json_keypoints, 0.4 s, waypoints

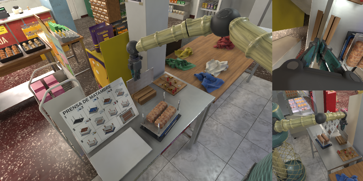R 941 -202 1062, -1 1 -100, -100 4 1, 5. Base. Camera 275 301 1722, 59 -43 -69, -65 -76 -8
{"arm": {"points": [942.1, -202.4, 1181.9, 953.8, -202.2, 1061.8, 929.0, -201.1, 1061.9]}, "base": [0.0, 0.0, 0.000]}

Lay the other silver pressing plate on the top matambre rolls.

{"arm": {"points": [863.1, -212.0, 1240.3, 894.3, -211.0, 1124.0, 874.3, -210.4, 1120.4]}, "base": [0.3, 0.0, 0.000]}
